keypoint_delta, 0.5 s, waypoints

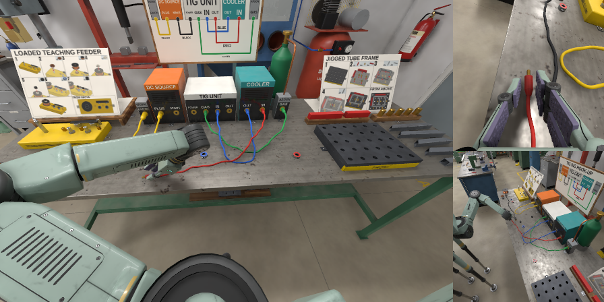R -264 460 362, -72 68 8, -13 -26 96, 23. Base. Camera 501, 0 70 72, 100 0 0

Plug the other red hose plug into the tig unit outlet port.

R496516506500500498499500497 B500500500
